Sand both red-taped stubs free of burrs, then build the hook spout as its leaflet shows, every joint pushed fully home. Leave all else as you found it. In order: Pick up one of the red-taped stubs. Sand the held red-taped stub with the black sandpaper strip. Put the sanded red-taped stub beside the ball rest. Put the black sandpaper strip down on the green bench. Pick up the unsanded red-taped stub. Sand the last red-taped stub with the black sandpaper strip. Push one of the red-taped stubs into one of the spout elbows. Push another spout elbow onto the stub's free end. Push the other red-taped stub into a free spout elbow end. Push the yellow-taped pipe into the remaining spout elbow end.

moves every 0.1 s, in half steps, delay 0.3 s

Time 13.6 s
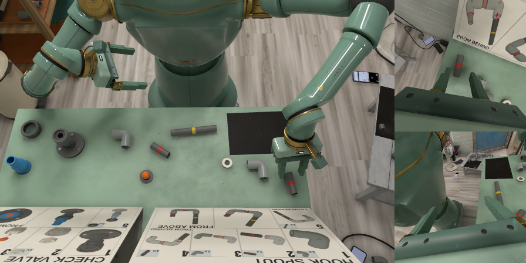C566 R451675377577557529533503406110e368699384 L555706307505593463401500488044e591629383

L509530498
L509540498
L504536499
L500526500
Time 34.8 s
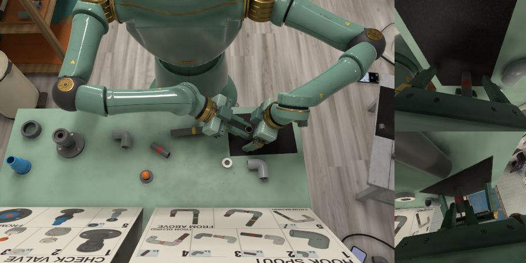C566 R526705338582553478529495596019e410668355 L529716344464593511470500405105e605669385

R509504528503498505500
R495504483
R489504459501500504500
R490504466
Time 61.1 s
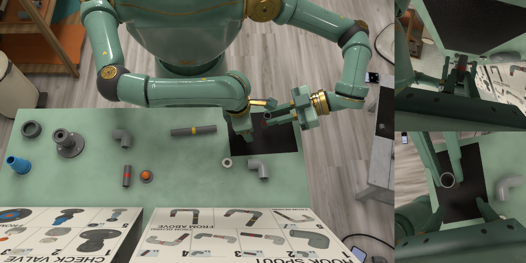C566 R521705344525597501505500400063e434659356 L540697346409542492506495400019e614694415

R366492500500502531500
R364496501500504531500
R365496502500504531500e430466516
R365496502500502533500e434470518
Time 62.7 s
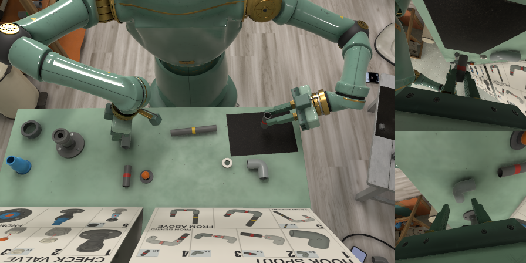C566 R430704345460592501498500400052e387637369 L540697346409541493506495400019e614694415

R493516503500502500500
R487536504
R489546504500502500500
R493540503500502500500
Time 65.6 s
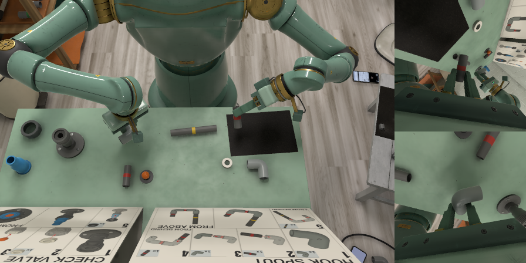C566 R441703345487599509415494447026e382650367 L516695350426566487445430454019e602701394

R526496503502558488500 L457502510460540476500
R526496503504560489500 L458502508460542474500e449496444
R528496503506560489500 L458504508462544475500
R528496503506558491500 L456504508462544473500
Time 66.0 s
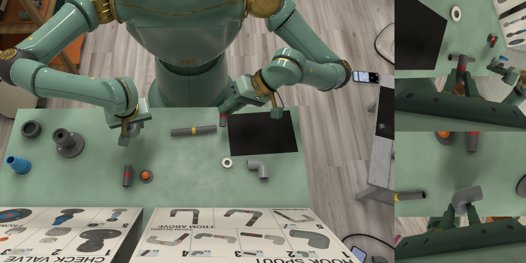C566 R447702346500599513401502488026e381657366 L507695352435575485425434495019e594700382

R528498503508558491500 L455506510464546473500
R528498503512558492500 L457506510466546473500
R528498503514558490500 L458508508470548474500
R528496503514556490500 L458510508470548474500
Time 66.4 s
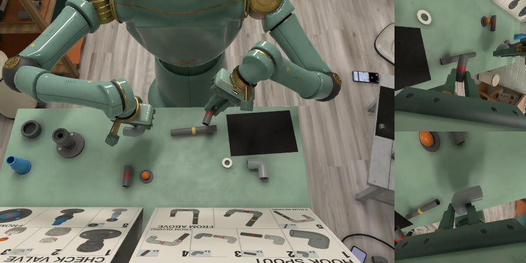C566 R452702346513598515405508531026e381663365 L497697354446582483419454537019e582697370

R526498503516556491500 L455512510473550473500e436488464
R526498503518556493500 L457514510473548473500e435490468
R524498500517550495500 L460518507478544476500
R522498502515540495500 L464518506483536481500
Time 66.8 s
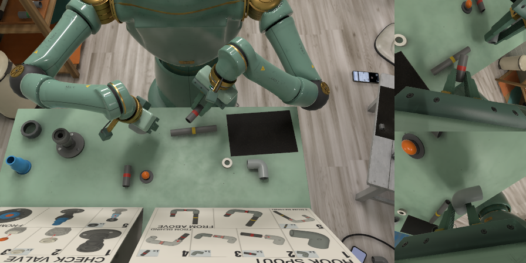C566 R458701346526595518427508567026e381671365 L488699355457588482433482571019e570694362

R514504503511526496500 L471512501492520490500
R508510501507514497500 L477504494496508497500
R504508501502506498500 L485498493
R502504500 L492498497
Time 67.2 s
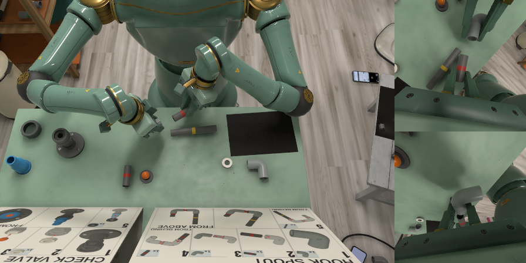C566 R462702346535592519450501586026e382676365 L480703356465592481452500588019e559693358

R500502502
hold
hold
hold
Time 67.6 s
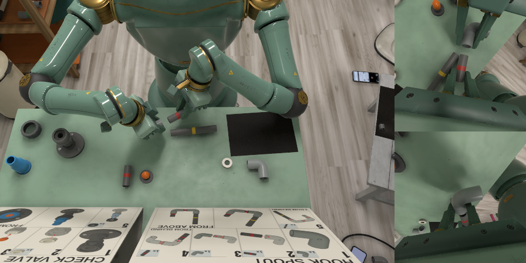C566 R463703346536591519452500588026e382678365 L478703355465591481452500588019e557693358

L489498496497498506500
L479496492494496509500
L479498492
L485498495
L489498496
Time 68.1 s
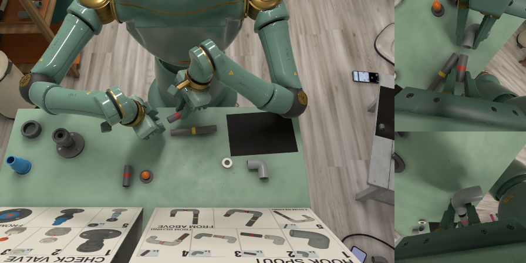C566 R462703346536591520452500588026e382678365 L477703354463590479452500588019e556695358

L491498496
L491498496
L491498496500500502500
hold
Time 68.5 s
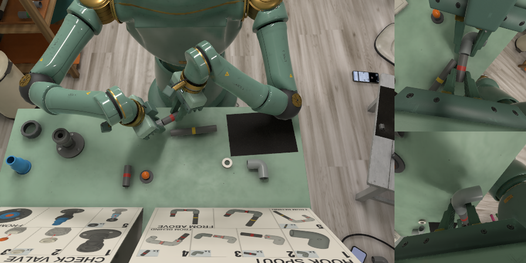C566 R462703346536591520452500588026e382678365 L474703353461590478451500587019e553696358

hold
hold
L501500504
L509500508
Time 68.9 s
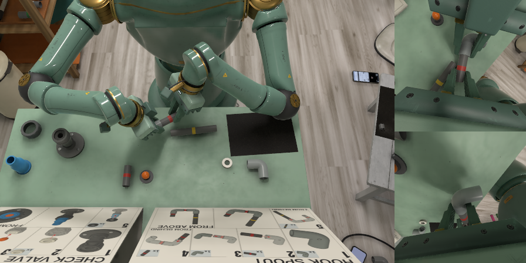C566 R462703346536591519452500588026e382678365 L473703352461590478451500587019e553696358

L511500508e508506503
L509500506e504504503
Le502500500
L502498502
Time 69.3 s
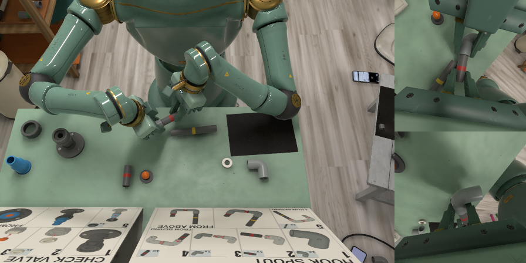C566 R463703346536591520452500588026e382678365 L474703353461589478451500587019e554697358

hold
hold
hold
L500500500
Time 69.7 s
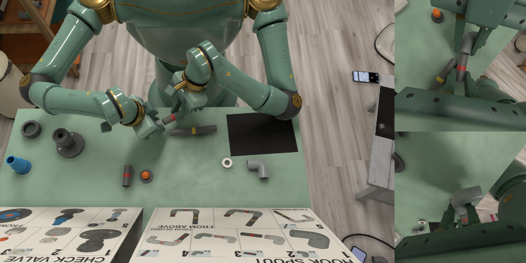C566 R462703346536591520452500588026e382678365 L475703354461589478451500587019e554697358

L500500500500502500500
L498500500
L496500499
L494500497
L492498497
L491498496
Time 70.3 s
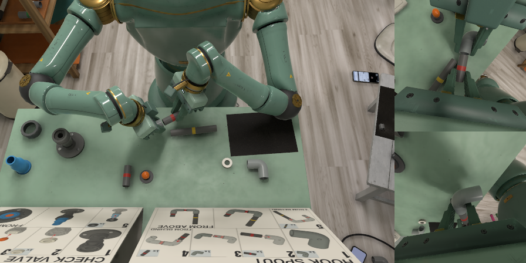C566 R462703346536591520452500588026e382678365 L474703353460589478452500587019e554697358

L491498496
hold
hold
hold
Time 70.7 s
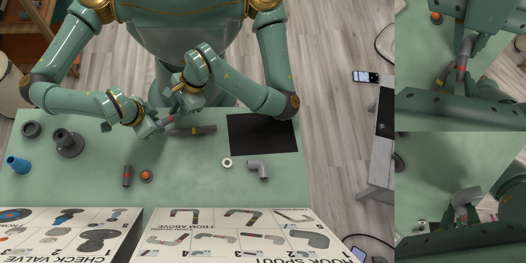C566 R462703346536591520452500588026e382678365 L473703352461589478452500587019e552697358

R502498502 L498498500
R505498505 L496498499
R507498505 L494498499
R507498507 L494498497
R506498509 L494498497
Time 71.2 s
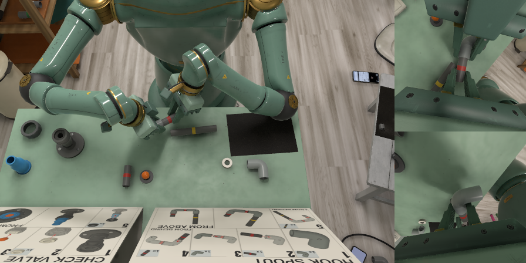C566 R463703346536591520452500588026e383678365 L472703352461589478452500588019e551697358

R510498512502498498500 L494498497
R512498514 L493498495498498502500
R514500515502496498500
R513500517 L491498492
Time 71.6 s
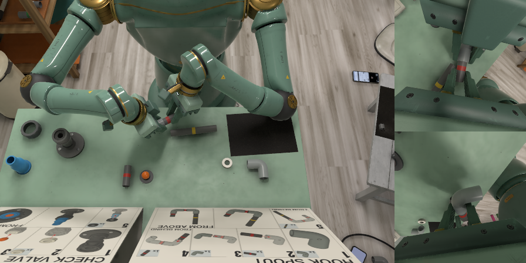C566 R464703347536591519452500588026e383678365 L471703352461590479452500588019e551696358

R515500517 L490498490
R515500519 L490500490495498503500
R515500519505496497500 L490500490
hold
